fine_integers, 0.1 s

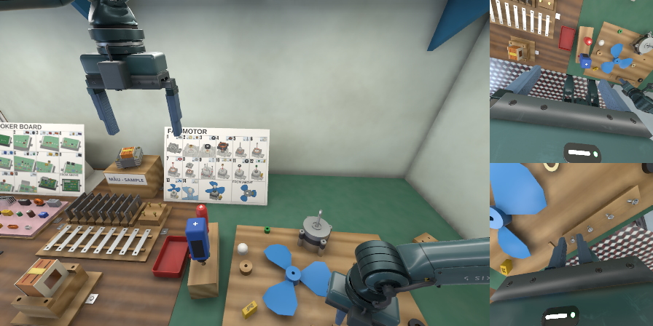R 314 -203 68, 0 -2 -100, -41 -91 2, 20. L 459 205 440, 0 0 -100, 0 -100 0, 110. Base. Camera 118 4 588, 84 4 -54, 5 -100 0
31437,-20329,6772,30521,-6602,69,2008,45899,20479,43956,31412,17,-9,11000,0,0,0

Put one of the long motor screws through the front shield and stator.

31236,-20338,5772,30517,-6611,87,2008,45896,20474,43959,31412,16,-8,11000,2,0,0
